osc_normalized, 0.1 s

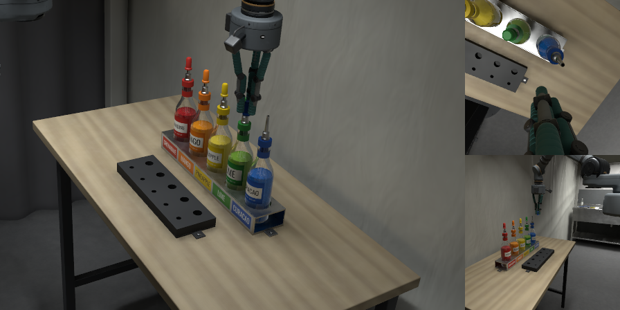R 606 -212 295, 0 0 -100, 94 -34 0, 12. Camera -137 -1221 883, 51 71 -49, 84 -54 9

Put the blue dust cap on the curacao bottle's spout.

[0.085, -0.011, 0.021, 0.000, 0.000, 0.000, 0.89]
